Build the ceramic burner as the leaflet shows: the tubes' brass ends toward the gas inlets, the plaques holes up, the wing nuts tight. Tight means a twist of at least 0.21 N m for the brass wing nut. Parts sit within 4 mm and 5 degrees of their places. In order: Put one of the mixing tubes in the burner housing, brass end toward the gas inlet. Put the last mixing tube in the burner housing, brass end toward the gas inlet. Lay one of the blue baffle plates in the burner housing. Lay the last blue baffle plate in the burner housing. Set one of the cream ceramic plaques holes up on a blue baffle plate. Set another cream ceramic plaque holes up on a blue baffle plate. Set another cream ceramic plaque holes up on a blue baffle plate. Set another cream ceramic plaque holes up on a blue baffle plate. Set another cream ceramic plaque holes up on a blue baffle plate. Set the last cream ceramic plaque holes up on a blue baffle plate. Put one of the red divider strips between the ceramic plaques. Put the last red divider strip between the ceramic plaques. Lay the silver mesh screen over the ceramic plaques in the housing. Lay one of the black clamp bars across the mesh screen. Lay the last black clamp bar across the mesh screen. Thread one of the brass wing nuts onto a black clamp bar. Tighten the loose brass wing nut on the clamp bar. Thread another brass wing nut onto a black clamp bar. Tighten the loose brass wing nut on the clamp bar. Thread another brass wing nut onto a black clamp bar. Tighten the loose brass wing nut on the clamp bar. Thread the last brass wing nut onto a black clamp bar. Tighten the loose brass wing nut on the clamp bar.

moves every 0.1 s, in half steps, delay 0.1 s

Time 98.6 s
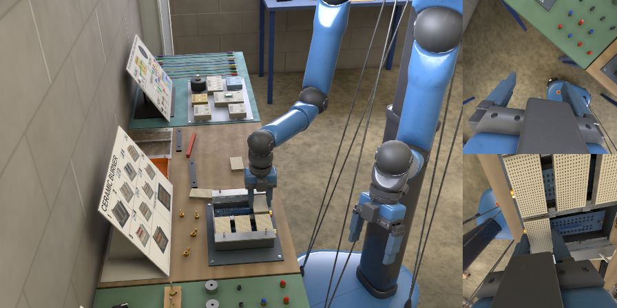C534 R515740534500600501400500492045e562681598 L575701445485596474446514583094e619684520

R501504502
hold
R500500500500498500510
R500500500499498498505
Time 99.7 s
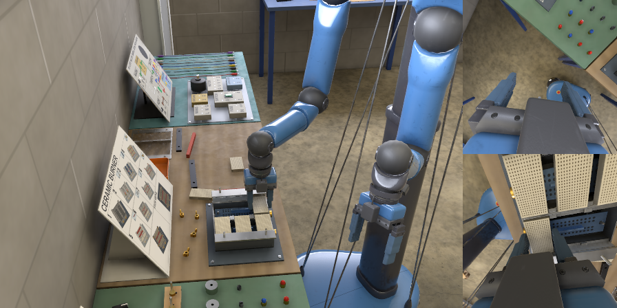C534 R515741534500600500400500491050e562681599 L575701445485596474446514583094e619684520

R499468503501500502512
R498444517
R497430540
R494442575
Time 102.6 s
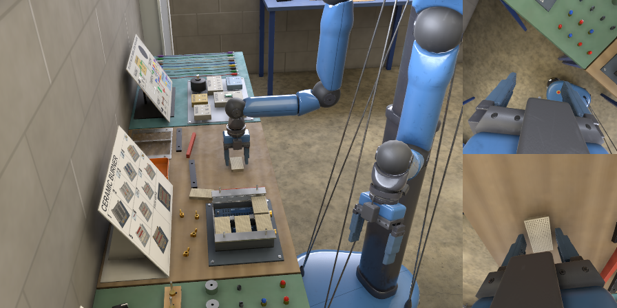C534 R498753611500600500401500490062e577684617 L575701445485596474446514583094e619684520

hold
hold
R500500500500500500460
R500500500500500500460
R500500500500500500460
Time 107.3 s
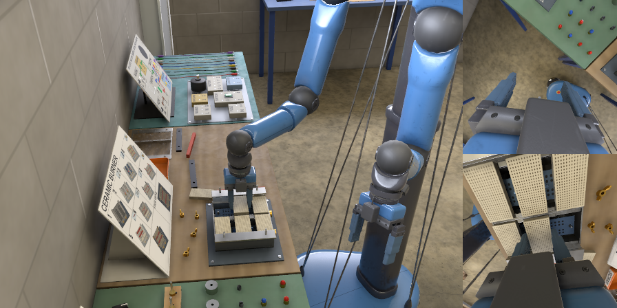C534 R500739533500600500400500492045e554678592 L575701445485596474446514583094e619684520

R500506500
R500502500
hold
R500500500500500500510
R500500500500500500505
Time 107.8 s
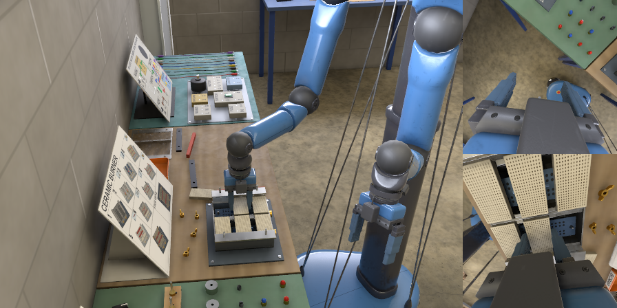C534 R500740533500600500400500492045e554678593 L575701445485596474446514583094e619684520

hold
hold
hold
hold
hold
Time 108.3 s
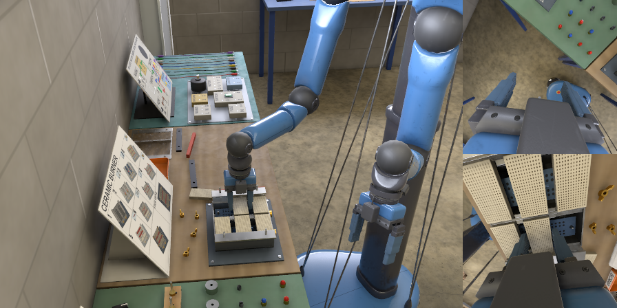C534 R500740533500600500400500492050e554678592 L575701445485596474446514583094e619684520

hold
R500486500
R500468500500498500512
R494446506500486500500
R484430513500472500500
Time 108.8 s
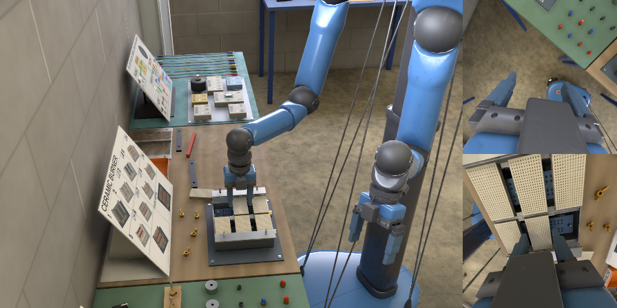C534 R499734534500600500401500487050e553678593 L575701445485596474446514583094e619684520

R463440532500456500500
R440462549502442499500
R430488560502436499500
R429510562500436500500
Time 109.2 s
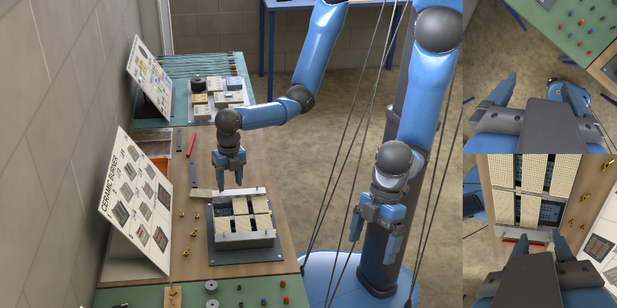C534 R490724541500600500411500454055e550677594 L575701445485596474446514583094e619684520

R435528564500436500500
R440538565501436502500
R445546565501436502500
R451552560501436502500
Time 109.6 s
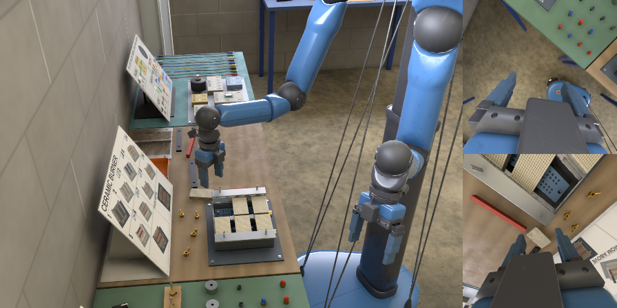C534 R476731556501600500444500417062e544676597 L575701445485596474446514583094e619684520

R459556550499440503500
R470556540499450503500
R480546522501466502500
R491532509500480500500
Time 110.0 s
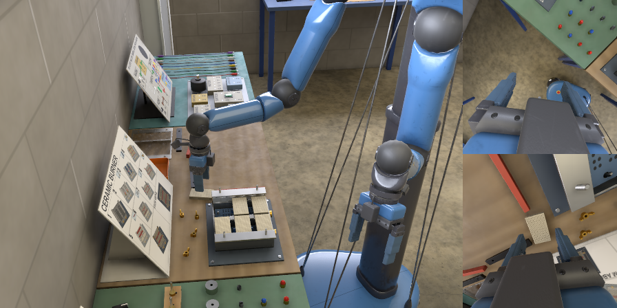C534 R468744566500600500482500402062e540675600 L575700445485596474446514583094e619684520

hold
R502504499501498502500
R502500499
R501500502500500500500
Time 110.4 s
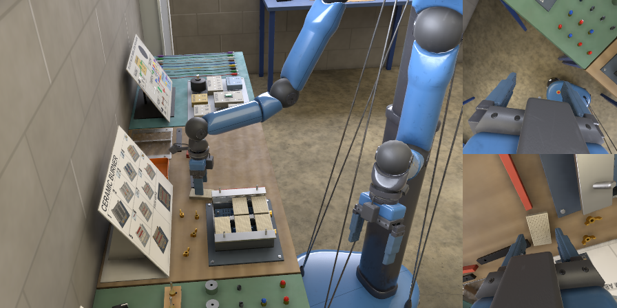C534 R467747567500600500488500401062e539674600 L575701445485596474446514583094e619684520

hold
R500500500
hold
hold
R500508500
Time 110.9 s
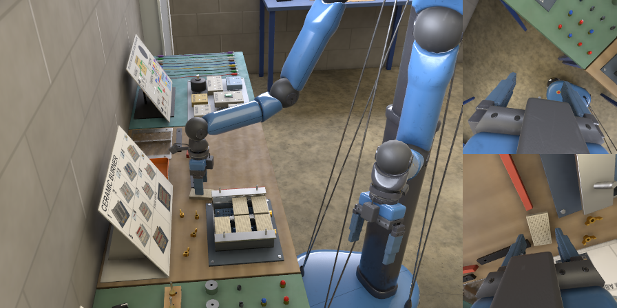C534 R467747567500600500488500401062e539674600 L575701445485596474446514583094e619684520

R500518500
R499524498
R500528500
R500522500
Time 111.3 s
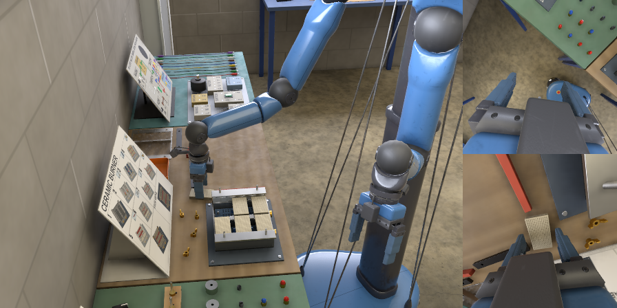C534 R467751567500600500488500401062e538674600 L575701445485596474446514583094e619684520

R500512500
R500504500
hold
R500500500
hold
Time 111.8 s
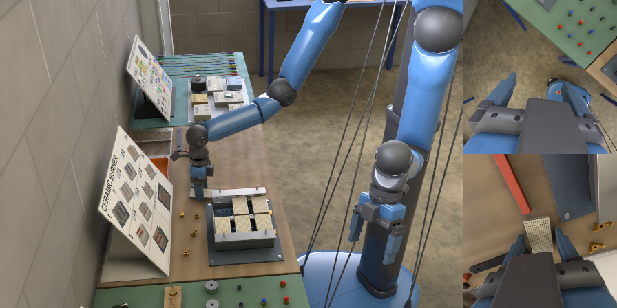C534 R467754567500600500488500401062e537673599 L575701445485596474446514583094e619684520

R500500500500502500460
R500498500500502500460
R500498500500500500460
R500500500
R500500500500500500460
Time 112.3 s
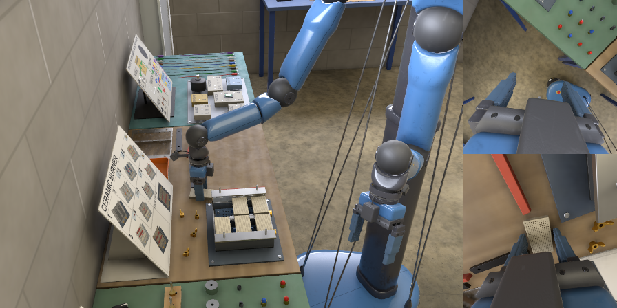C534 R467754567500600500488500401047e537673599 L575701445485596474446514583094e619684520

R500500500500500500490
R500498500500500500490
R500486500500500500490
R500470500500502500500
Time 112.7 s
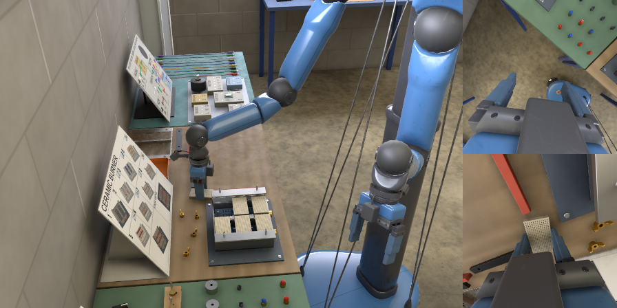C534 R467753567500600500488500401045e537673599 L575701445485596474446514583094e619684520

R502444499500514500500
R504422495500528500500
R509414483500544500500
R514414467499558498500
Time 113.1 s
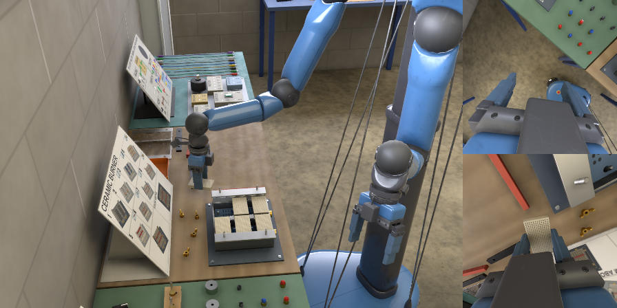C534 R467739566499600500472500404045e539675600 L575701445485596474446514583094e619684520

R522428449499564498500
R530444431500564500500
R536460420500564500500
R541472418499566498500
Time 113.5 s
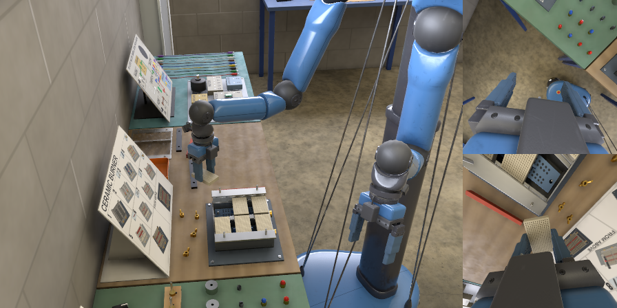C534 R473725553499600500431499428045e541675596 L575701445485596474446514583094e619684520

R546488417499566498500
R546506422500564500500
R538530440500558500500
R527548462499550498500
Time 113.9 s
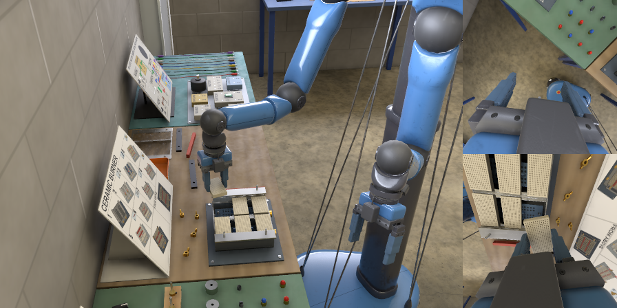C534 R482724535499600501405499470045e542673588 L575701445485596474446514583094e619684520

R513544482497534499500
R503528494498518501500
R500516500500508500500
R500506500
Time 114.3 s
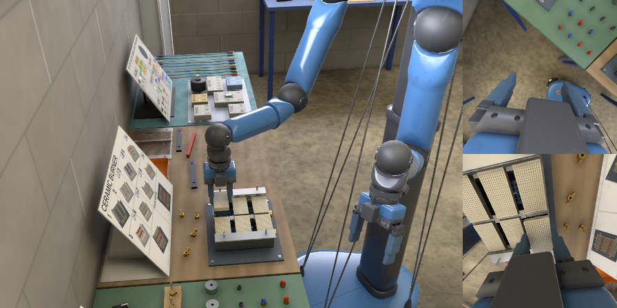C534 R485733532500600500400500492045e543672586 L575701445485596474446514583094e619684520

hold
R500500500
hold
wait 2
R501500502498502501500
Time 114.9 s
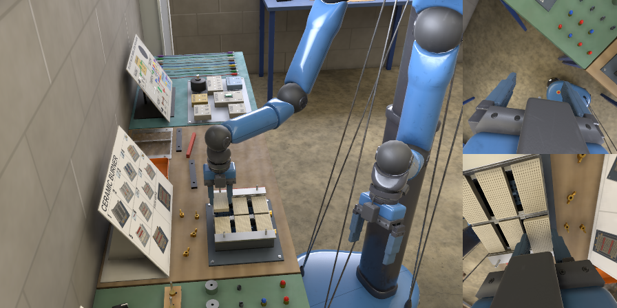C534 R485733532500600500400500492045e543672586 L575701445485596474446514583094e619684520

R501502502
R501506502
R501508502
R501510502
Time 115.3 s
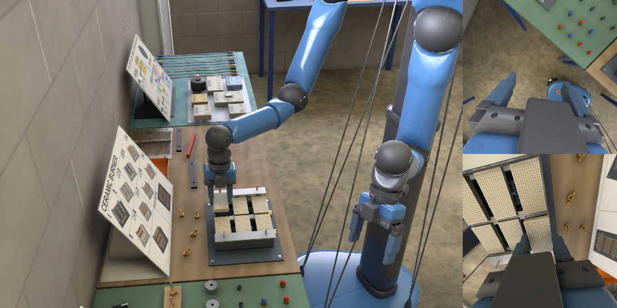C534 R485734532499600500400499493045e544673587 L575701445485596474446514583094e619684520

R500510500
R500510500
R500510500
R500510500
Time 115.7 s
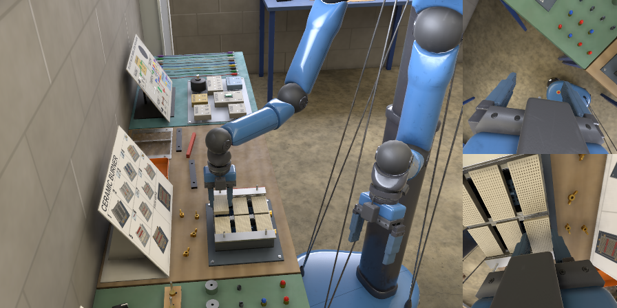C534 R485737532499600500400499493045e543673587 L575701445485596474446514583094e619684520

R500508500
R500508500
R500510500
R500508500
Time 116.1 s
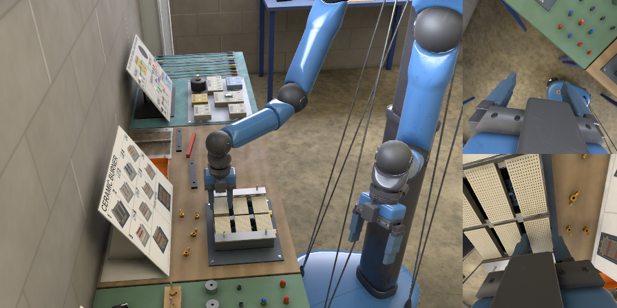C534 R485739532499600500400499493045e543673587 L575701445485596474446514583094e619684520

R500504500
hold
hold
R500500500500500500510
R500500500499500498505
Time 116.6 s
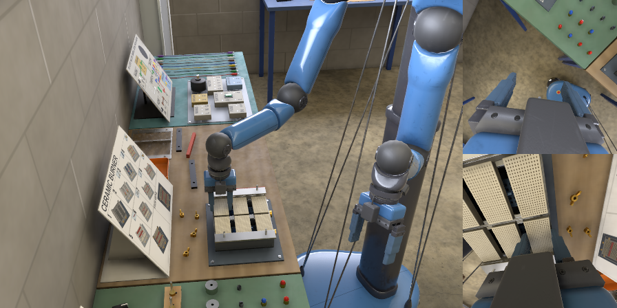C534 R485740532499600500400499493045e543672586 L575701445485596474446514583094e619684520

hold
R500500500500500500500
hold
hold
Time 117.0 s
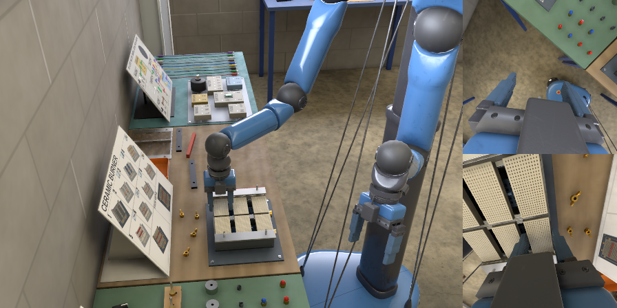C534 R485740532500600499400500493050e543672586 L575701445485596474446514583094e619684520

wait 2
R501484502
R502466503500504500479
R503444510500518500500
R508430523500534500500
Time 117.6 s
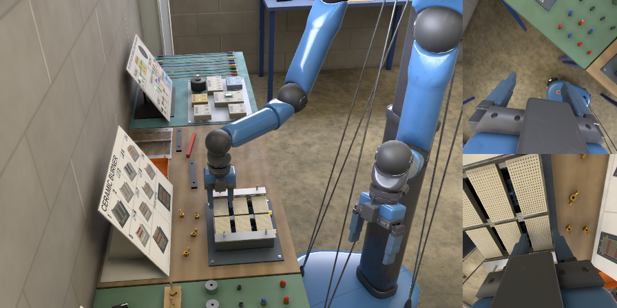C534 R485736532500600499400500494050e543673587 L575701445485596474446514583094e619684520

R517442548500552500500
R527466572502566499500
R531488584501572497500
R533502587499572498500
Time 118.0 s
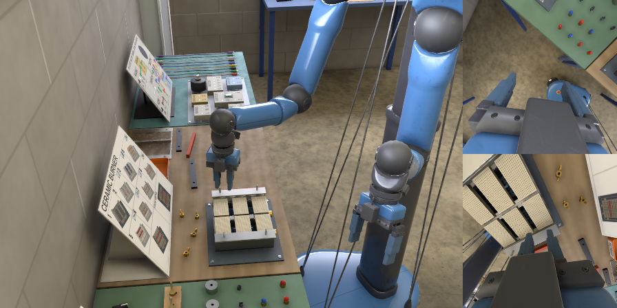C534 R488724542499600499405499531029e549677594 L575701445485596475446514583094e619684520

R537510587502572499500
R541518582502572499500
R536538569502572499500
R529558557502572499500
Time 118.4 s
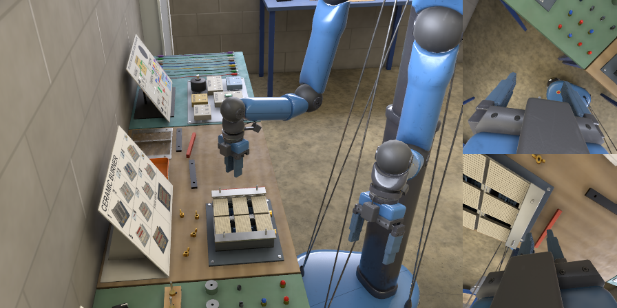C534 R497726561500600499436500577029e561682607 L575700445485596474446514583094e619684520

R519568538500566500500
R511568519500556500500
R504554507500540500500
R501536502500522500500
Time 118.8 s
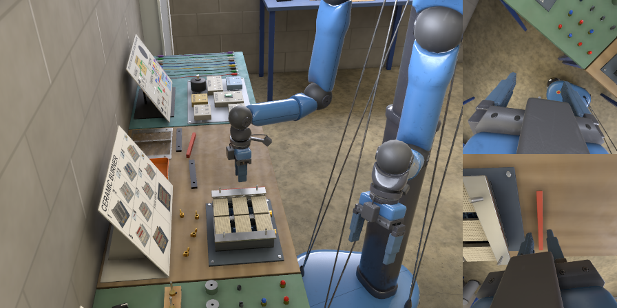C534 R501740570500600500481500598029e569684613 L575700445485596474446514583094e619684520

R500516500500510500500
hold
hold
R501500502
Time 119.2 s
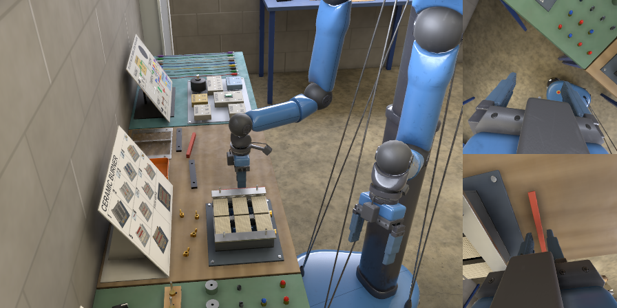C534 R501745570500600500492500600029e569684613 L575701445485596474446514583094e619684520

hold
hold
hold
R502508499
R501518497
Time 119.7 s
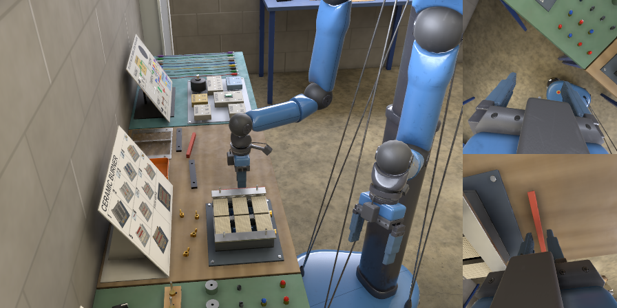C534 R501745570500600500492500600029e569684613 L575701445485596474446514583094e619684520

R499526498
R500528500
R500522500
R500512500
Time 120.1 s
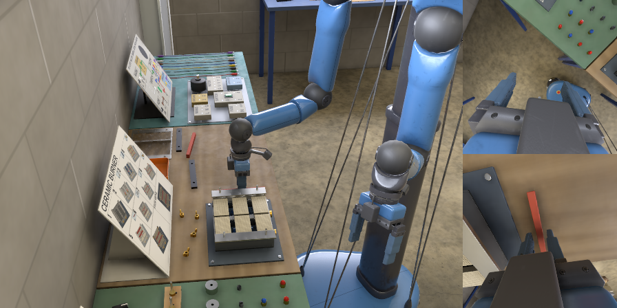C534 R501751570500600500492500600029e568684613 L575701445485596474446514583094e619684520

R500504500
hold
hold
R500500500500500500471
hold
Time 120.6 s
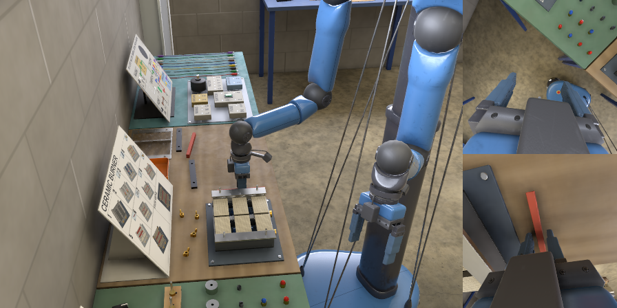C534 R501752570500600500492500600029e568684612 L575701445485596474446514583094e619684520

R500500500
hold
hold
hold
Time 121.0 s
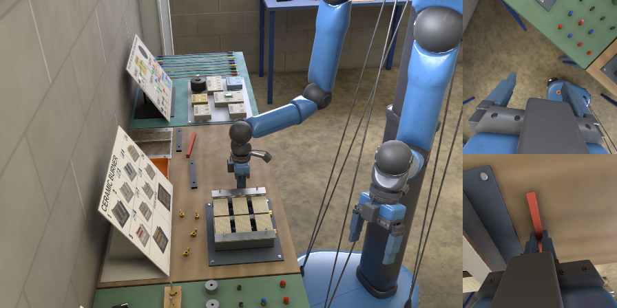C534 R501752570500600500492500600012e568684612 L575701445485596474446514583094e619684520

R500492500
R500478500
R500454500500492500500
R501428497500480500500
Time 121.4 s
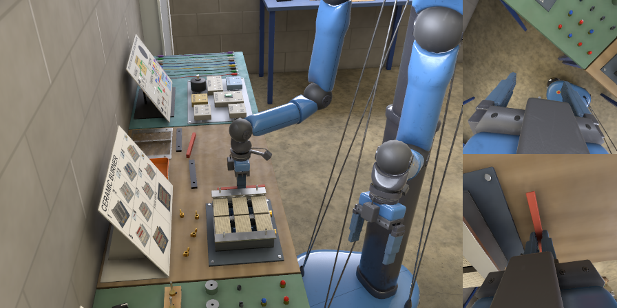C534 R501749570500600500491500600012e569684613 L575701445485596474446514583094e619684520

R501408490500464500500
R501400481502448499500
R501404465502440499500
R501414444502438499500
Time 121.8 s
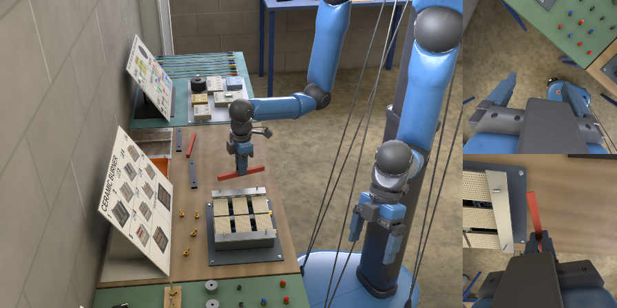C534 R502729567500600500460500592012e568684612 L575700445485596474446514583094e619684520

R503434423500438500500
R506456405499438498500
R512474399499438498500
R518484396500438500500
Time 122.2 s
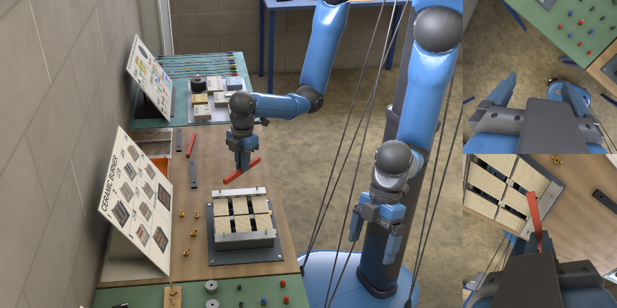C534 R503716549500600500422500563012e559682602 L575701445485596474446514583094e619684520

R522500401500438500500
R525524406498438501500
R521548427497440499500
R514568455497446499500
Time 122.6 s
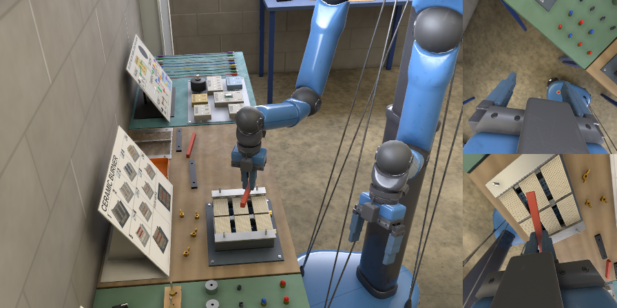C534 R508719527500600501402500519012e555678590 L575701445485596474446514583094e619684520

R506566478498460501500
R502546495498476501500
R500526500498490501500
R501512502500496500500
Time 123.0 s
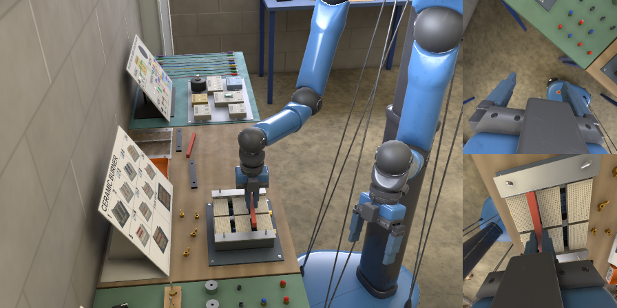C534 R509731523500600500400500493012e555677588 L575701445485596474446514583094e619684520

R501504502
hold
R500500500
hold
hold
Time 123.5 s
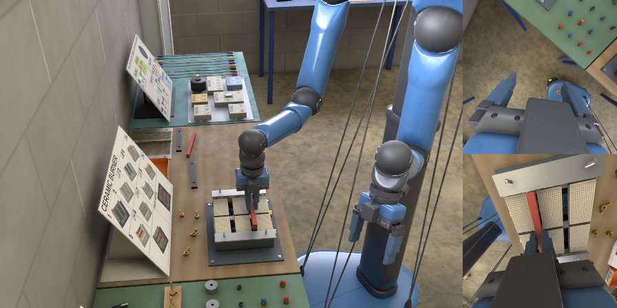C534 R509732523500600500400500492012e555677588 L575701445485596474446514583094e619684520

hold
R500500500
R501504502
R501506502
R500508500
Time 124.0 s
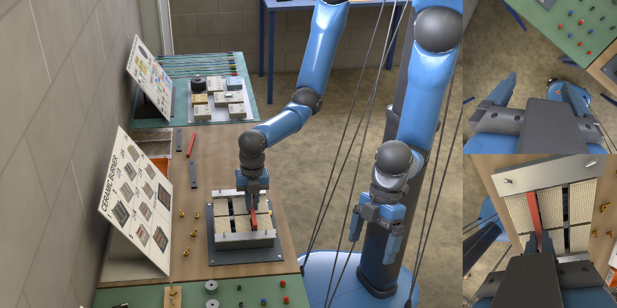C534 R509733523500600500400500492012e555677588 L575701445485596474446514583094e619684520

R500510500
R500510500
R501510502
R500510500498500501500
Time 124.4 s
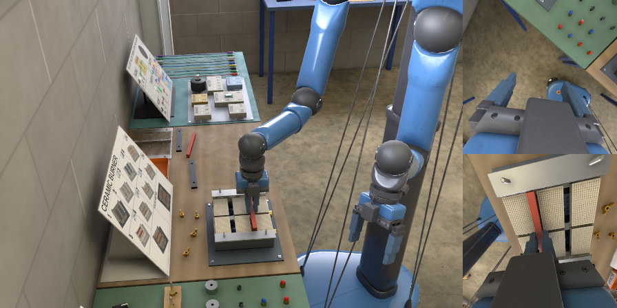C534 R509735523500600500400500492012e555677588 L575701445485596474446514583094e619684520

R500510500
R500508500
R500508500
hold
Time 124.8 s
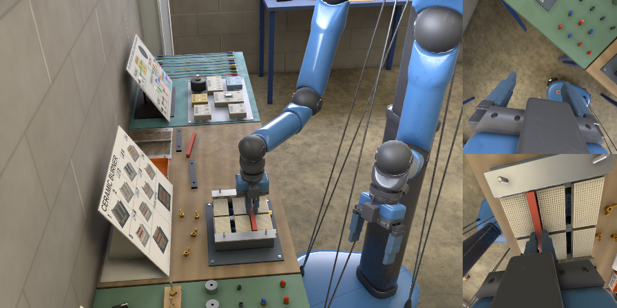C534 R509737523500600500400500492012e555677588 L575701445485596474446514583094e619684520

R500502500
hold
R501502502500500500510
R501502502500500500508
hold
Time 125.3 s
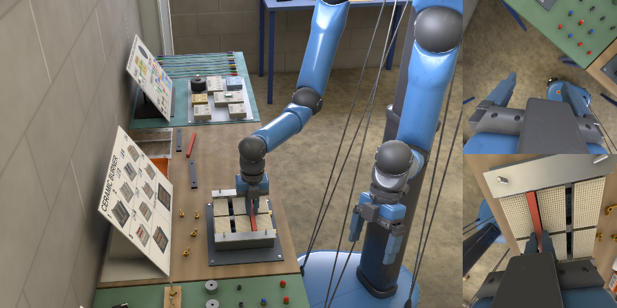C534 R509738523500600500400500492012e555677588 L575701445485596474446514583094e619684520

hold
hold
hold
hold
